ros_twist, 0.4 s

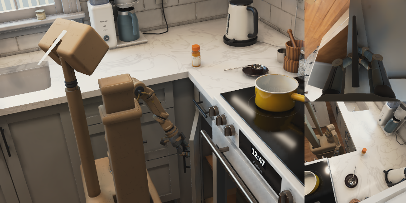R 57 -303 613, -31 -40 -86, 79 -61 0, 0, tips 0 6 117, 10 4 120, -10 -3 118. Camera -1335 148 1745, 85 -19 -50, -27 -96 -9

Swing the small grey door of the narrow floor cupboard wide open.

twist: {linear: {x: 0.159, y: 0.154, z: -0.001}, angular: {x: 0.10, y: -0.09, z: -0.15}}
gripper: {position: 0.000}
thumb: {thumb_x: 0.000, thumb_y: 0.011, thumb_z: -0.011}
index: {index_x: 0.000, index_y: -0.012, index_z: -0.009}
middle: {middle_x: 0.000, middle_y: -0.010, middle_z: -0.005}
